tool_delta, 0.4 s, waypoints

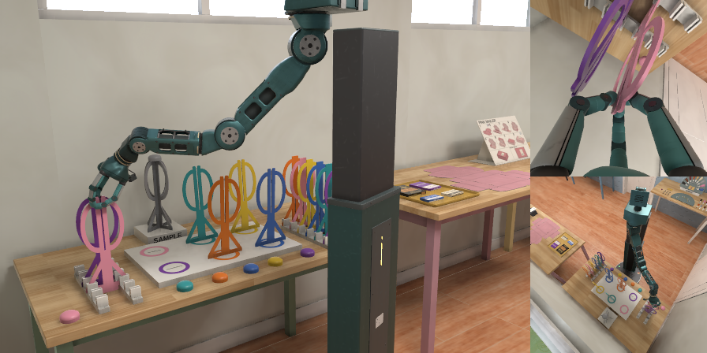R -524 400 1437, -48 82 -31, 55 0 -84, 0, tips 0 -11 152, 6 3 151, -6 3 150. Base. Camera 1416, -1 22 98, 100 2 0

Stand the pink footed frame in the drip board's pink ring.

R463499458500499500527t500528482i473484476m525485478 B500500500
